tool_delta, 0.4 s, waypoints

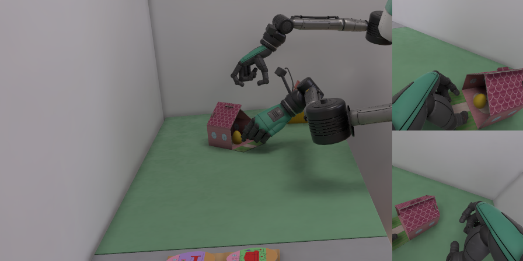R 122 451 2025, -8 96 -25, -95 0 30, 25, tips 16 19 106, 16 75 108, 6 43 74, -9 40 66, -21 39 60. L 98 560 1860, -48 70 53, 74 1 67, 22, tips 15 -21 124, 15 -73 125, 7 -44 73, -10 -40 64, -21 -40 57. Base. Camera 1375, -3 27 96, 99 12 0

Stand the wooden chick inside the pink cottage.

R500500500500500500501t500500500i500499500m500500500r500500500l500500500 L511500438500500500499t500500500i500500500m500500502r500500502l500500501 B500500500
